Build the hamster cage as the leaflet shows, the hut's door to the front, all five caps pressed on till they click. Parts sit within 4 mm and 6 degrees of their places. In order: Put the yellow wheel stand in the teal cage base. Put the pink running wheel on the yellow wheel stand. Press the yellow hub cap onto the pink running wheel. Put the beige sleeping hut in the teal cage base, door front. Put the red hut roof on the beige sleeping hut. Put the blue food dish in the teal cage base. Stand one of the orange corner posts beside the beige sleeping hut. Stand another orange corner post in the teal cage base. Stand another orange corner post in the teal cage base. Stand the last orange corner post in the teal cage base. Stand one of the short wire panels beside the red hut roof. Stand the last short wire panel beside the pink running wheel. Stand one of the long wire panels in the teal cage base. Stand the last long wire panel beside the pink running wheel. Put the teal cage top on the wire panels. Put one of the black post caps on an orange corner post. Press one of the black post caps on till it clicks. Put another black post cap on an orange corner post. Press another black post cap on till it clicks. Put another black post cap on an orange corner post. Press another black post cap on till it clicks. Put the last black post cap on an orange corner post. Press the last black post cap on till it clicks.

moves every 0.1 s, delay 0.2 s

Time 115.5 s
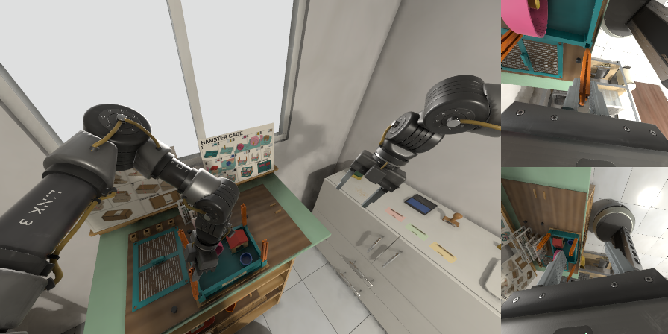C539 R575599335469595498572522434070e638529291 L458645298466590473547491412017e435543322

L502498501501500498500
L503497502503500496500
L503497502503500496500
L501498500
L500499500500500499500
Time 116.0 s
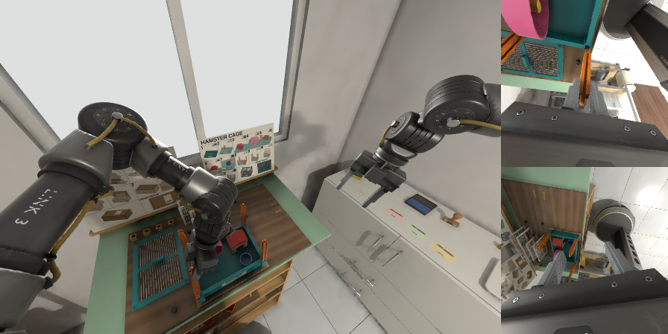C539 R575599335469595498572522434070e638529291 L459645299468591474547492412017e434542322

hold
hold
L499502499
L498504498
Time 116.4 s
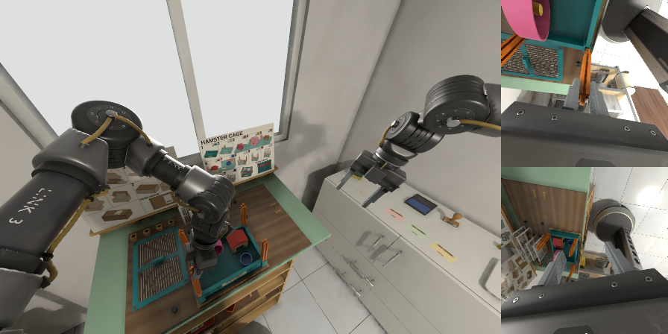C539 R575599335469595498572522434070e638529291 L459644299470592475547492412017e432541322

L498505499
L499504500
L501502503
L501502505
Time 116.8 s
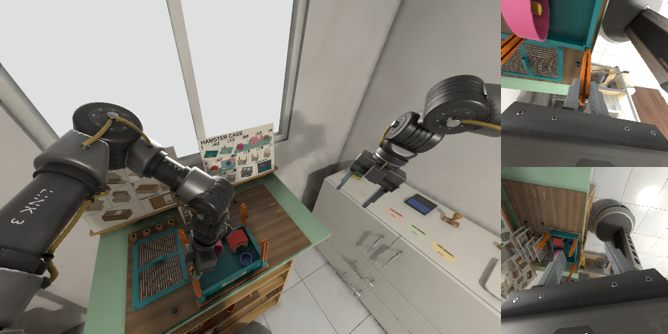C539 R575599335469595498572522434070e638529291 L458646298470592475547492412017e432543322

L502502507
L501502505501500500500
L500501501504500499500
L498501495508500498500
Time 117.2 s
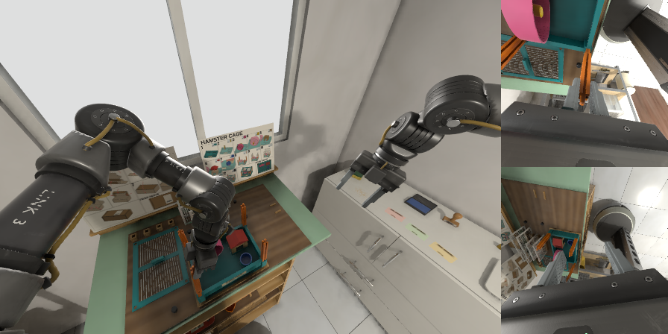C539 R575599335469595498572522434070e638529291 L459646300470592474547491412017e433543322

L497502489510500496500
L496503487510500497500
L497505490506500498500
L498506494
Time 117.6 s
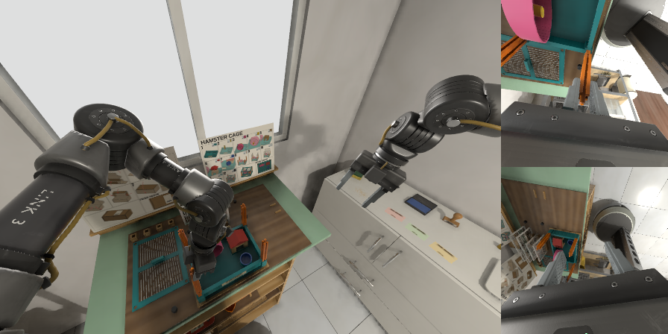C539 R575599335469595498572522434070e638529291 L458647298472594481547496412017e432543322

hold
L499502499
hold
hold
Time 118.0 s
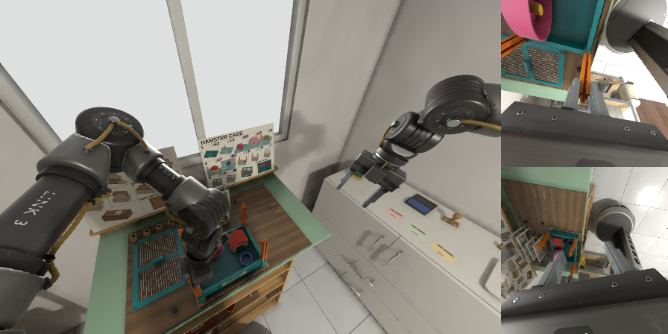C539 R575599335469595498572522434070e638529291 L458649295474596487547501412017e432545322

hold
hold
L499505499500500500500
L499509499500499499500
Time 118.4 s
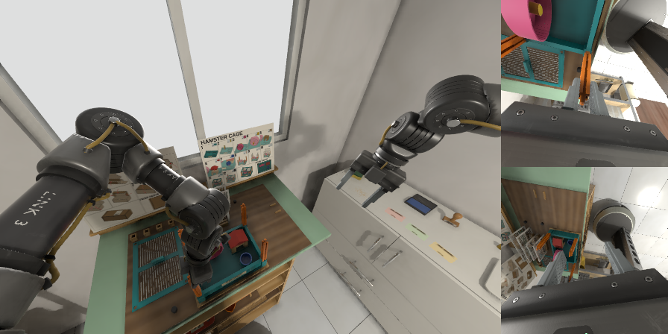C539 R575599335469595498572522434070e638529291 L458649296474596487547501412017e431545322

L500511499
L500509500
L500506500500500500500
hold
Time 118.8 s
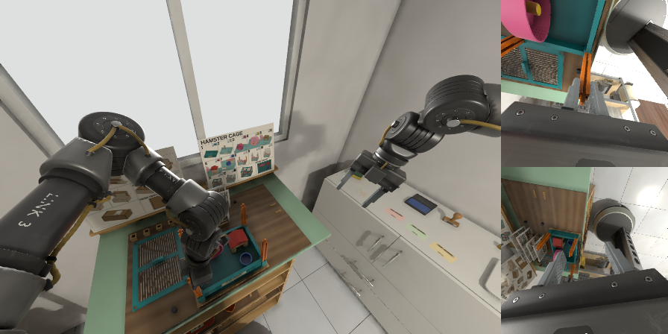C539 R575599335469595498572522434070e638529291 L457651295475596487548501412017e431547323

hold
L500500499501500500515
hold
hold
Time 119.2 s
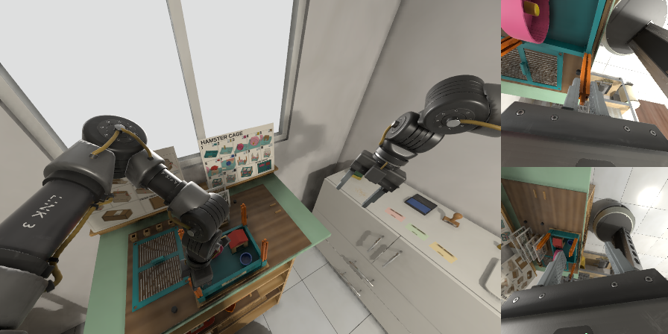C539 R575599335469595498572522434070e638529291 L457653296475596487548501412017e431549323

L500500500
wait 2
L500491500
L500480500e498479498
L499467501e494467496
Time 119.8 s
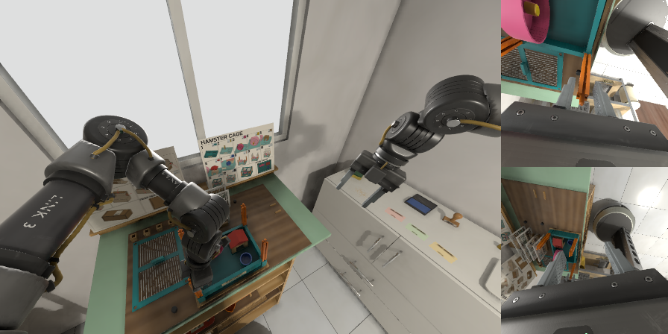C539 R575599335469595498572522434070e638529291 L457653295475596488548501412032e431549323

L499462504500500499494e491462493
L500469515500500498500
L500483529501500497500
L499498545502500495500
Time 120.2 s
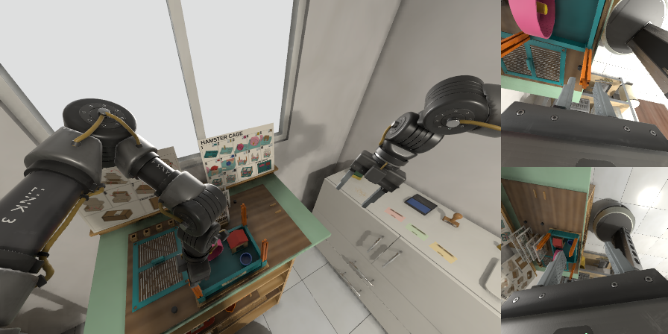C539 R575599335469595498572522434070e638529291 L457643296475596488548501412030e429539321

L498508558503501494500
L498513565503501494500e483509500
L498514567503500493500e489510500
L499515567504500493500
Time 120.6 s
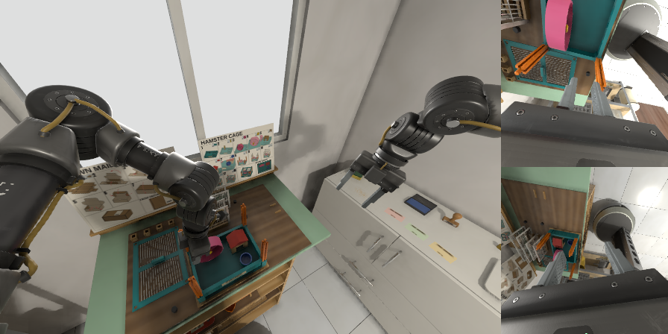C539 R575599335469595498572522434070e638529291 L457639311481598490547500412026e422535320

L499518566505500493500
L499522565505501493500
L499524564504501493500e502531505
L499525558504501493500
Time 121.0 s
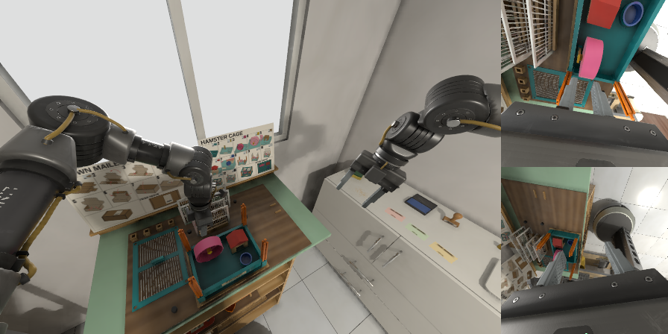C539 R575599335469595498572522434070e638529291 L456645337489599494547499412026e419540320

L499523548504500494500
L500518534
L501512521502500498500
L501506509
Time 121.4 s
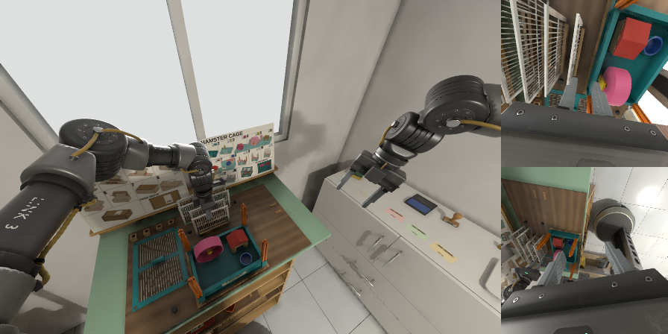C539 R575599335469595498572522434070e638529291 L456654359498600498547499411026e421551322

hold
hold
hold
hold
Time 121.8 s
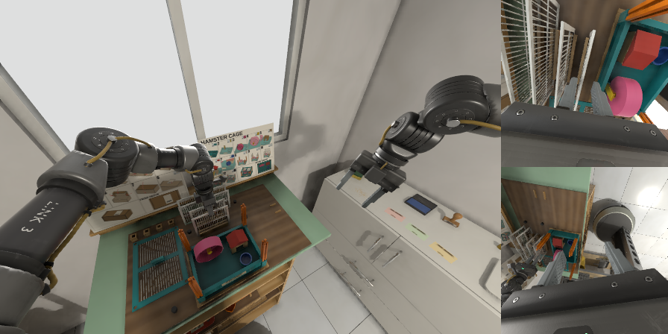C539 R574599335469595498572522434070e638529291 L456657364500600499546499411026e423555323

L501510500
L501520500
L501531499e503531500
L500533500
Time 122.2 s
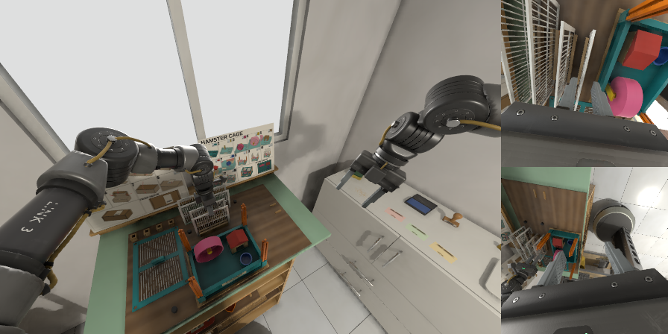C539 R575599335469595498572522434070e638529291 L456658364500600500547500411026e424556323

L499529500
L500519501
L500509500
L500503499
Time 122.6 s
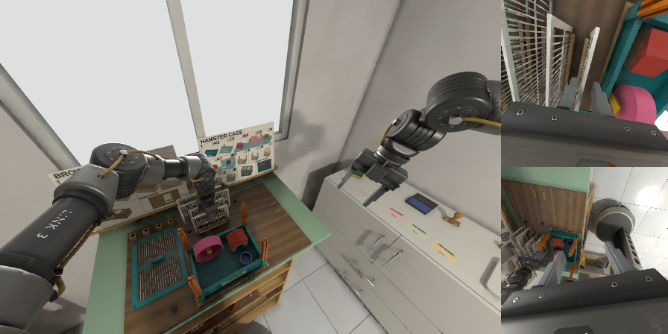C539 R575597335469595498572522434070e638528290 L456668364500600499547499411026e425565322

hold
L500500499501500500474
hold
hold
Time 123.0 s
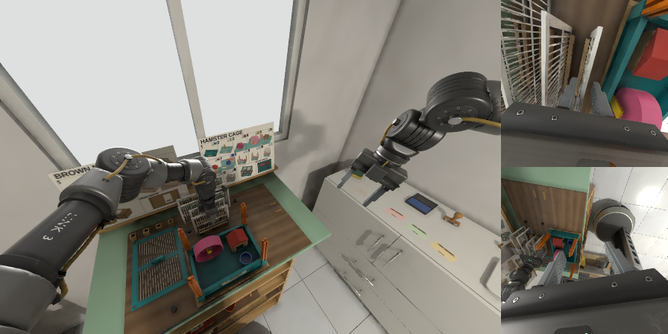C539 R575597335469595498572522434070e638528291 L456671364500600500546500411026e426567322

hold
hold
hold
hold
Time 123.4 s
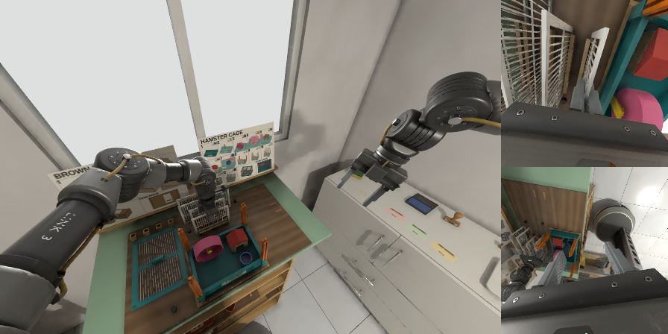C539 R575597335469595498572522434070e638528291 L456671364500600501547501412004e425567322

hold
L500490500499500499500
L501479499499501499500
L504463498500505500500
L508454495500511501500
L517450491501521501500
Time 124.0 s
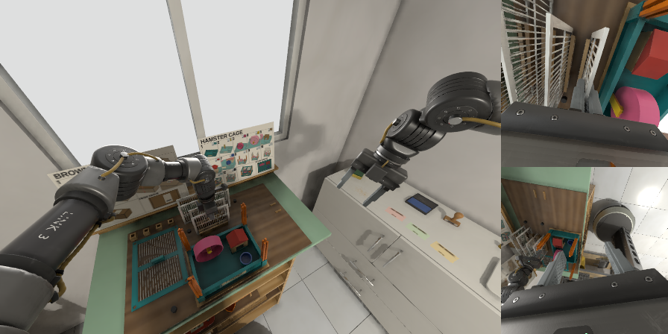C539 R575597335469595498572522434070e638528290 L456667364500600500546500411003e424564322

L525452488501530501500
L532456486502536502500e516457498
L534459485501537502500e522460497
L537462484501537503500e525462495
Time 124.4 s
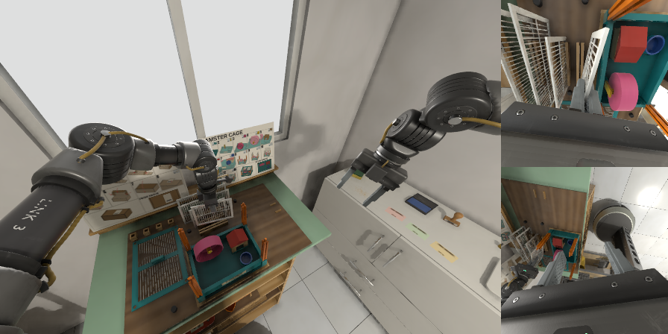C539 R575597335469595498572522434070e638528291 L462650362499600502523502403003e424550322

L539463482501537503500e527466494
L540466481501537503500e531466492
L541469481501537503500
L543472480501537503500
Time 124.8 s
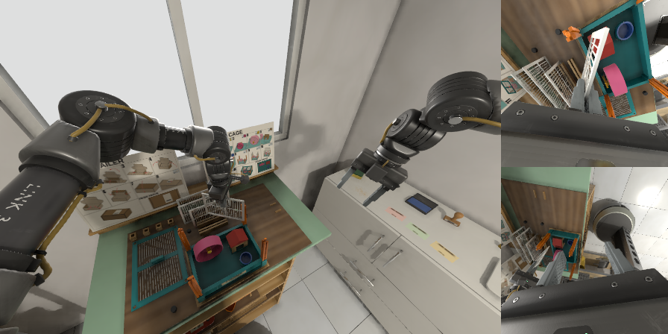C539 R575597335469595498572522434070e638528291 L476635356498600505474504404003e433535321

L544474480501536503500
L540477482501533504500
L534480484500528503500
L525486488500520502500
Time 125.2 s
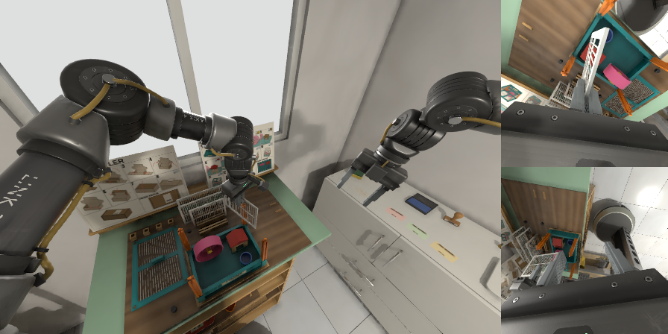C539 R575597335469595498572522434070e638528291 L492623348496600508431503428003e446524317

L516491493500513501500
L507496497
hold
L499499500500500500500
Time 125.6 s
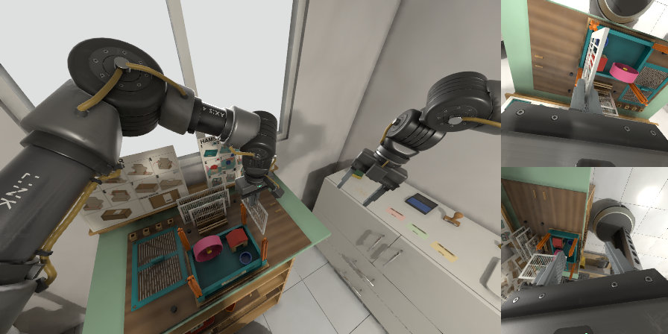C539 R574597335469595498572522434070e637528291 L503618344495599509413500451003e455519313

hold
hold
hold
L499505500
L499510499
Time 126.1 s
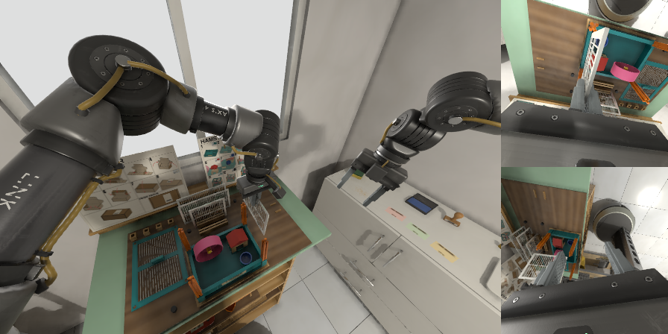C539 R575597335469595498572522434070e638528291 L503617343495599509412500453003e456519313

L500510498
L501506497
L502503495
L502502495
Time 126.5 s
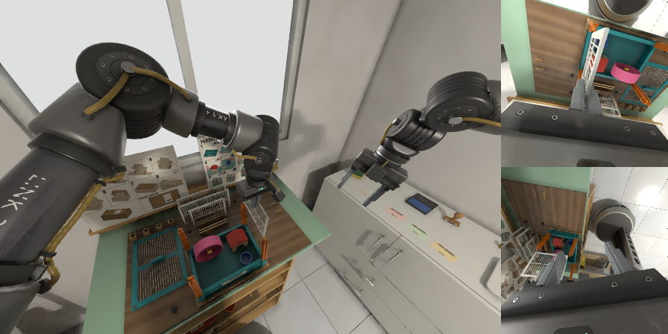C539 R575597335469595498572522434070e638528291 L503620343495599509412500453003e456521314

L501503498498500499500
L499504502496500497500
L497506505494500497500
L496506506494500497500
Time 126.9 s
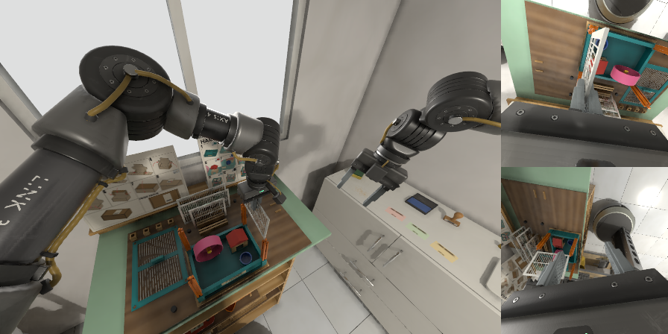C539 R575597335469595498572522434070e638528291 L504621342496600508412500453003e456522314

L497506505495500498500
L498505504497500498500
L499505502
L499506501
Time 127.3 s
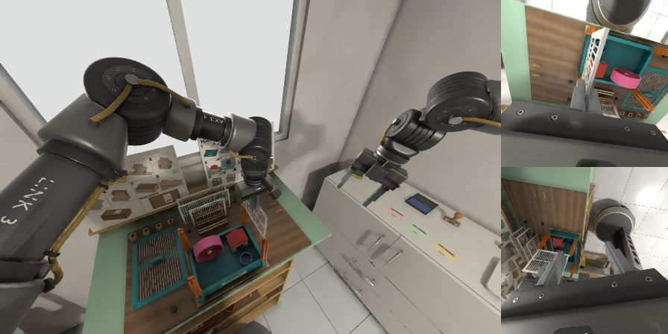C539 R575597335469595498572522434070e638528290 L503624344500600501412500453003e454525316

L499508500e502503501
L500509500e503502500
L500506500e502502500
hold
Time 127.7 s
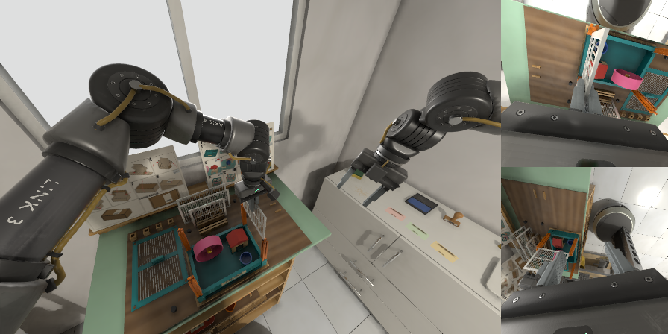C539 R575597335469595498572522434070e638528291 L502627344500600500412500453003e454527317

hold
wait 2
L500511500
L500524500e499522507
L500538499e500535510
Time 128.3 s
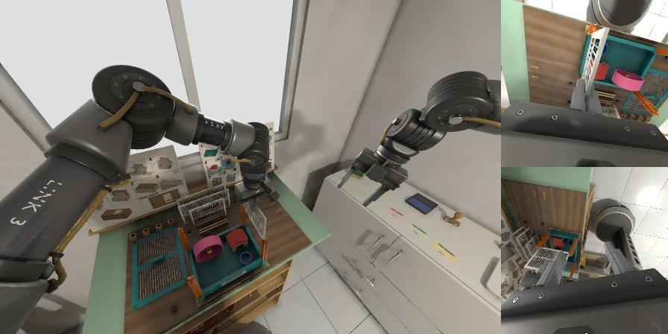C539 R575597335469595498572522434070e638528291 L503627344500600500412500453003e454527317

L499543500e501538509
L500546500e501543508
L500544500e501542506
L500537499e500539504
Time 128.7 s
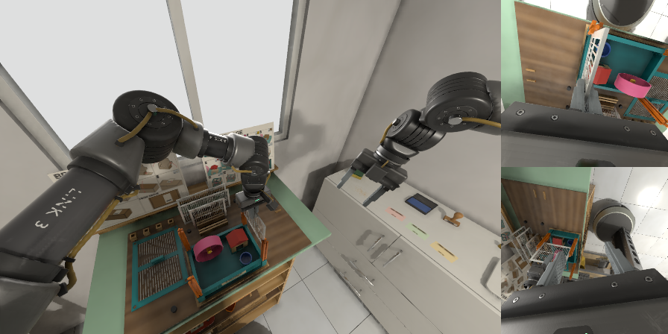C539 R575597335469595498572522434070e638528291 L503640344500600500412500453003e454538320

L500528499e500529502
L500520500e500520502
L499514500e500513501
hold
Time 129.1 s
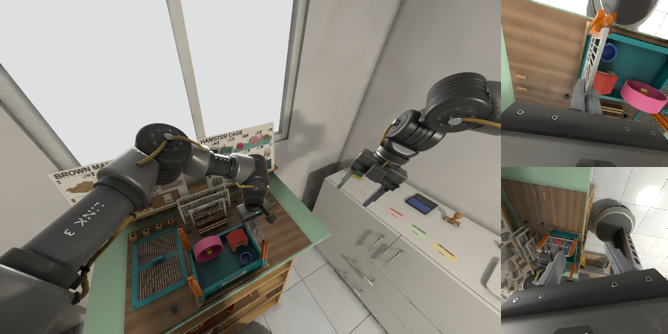C539 R575597335469595498572522434070e638528291 L503655344500600500412500453003e455553321

hold
L500500500
hold
hold
L500500500500500500517
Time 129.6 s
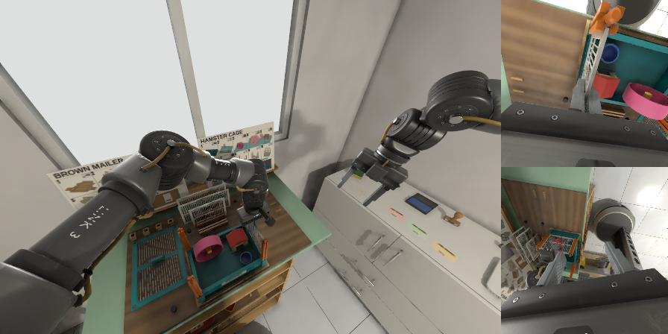C539 R575597335469595498572522434070e638528291 L503658344500600500412500453003e455556321

hold
hold
hold
hold
hold
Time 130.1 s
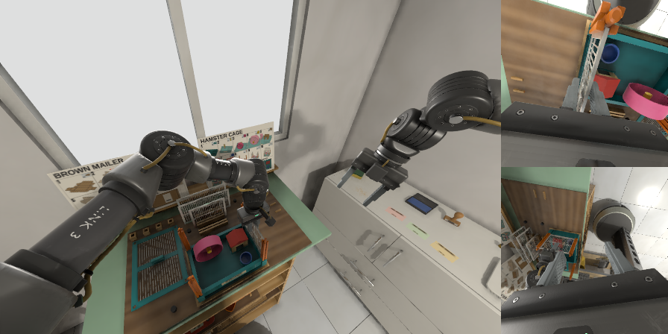C539 R575597335469595498572522434070e638528291 L503658344500600500412500453020e455556321

hold
hold
L499491500
L499480500
L500465500
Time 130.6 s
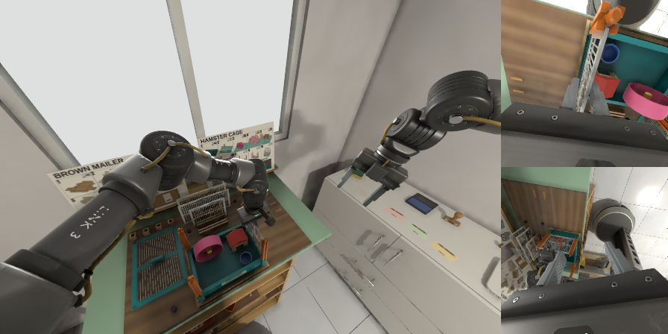C539 R575597335469595498572522434070e638528291 L503658344500600500412500453020e455556321

L499458500500499500505
L492460504500494500500
L484473508500487500500
L473488515499478500500
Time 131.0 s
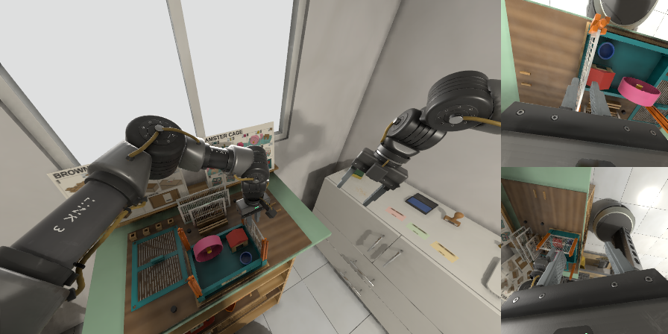C539 R575597335469595498572522434070e638528291 L502645345500600501412501452025e453548321

L463499521499471500500
L457505525499466500500
L455507525500464500500
L456508525500463500500e471510502
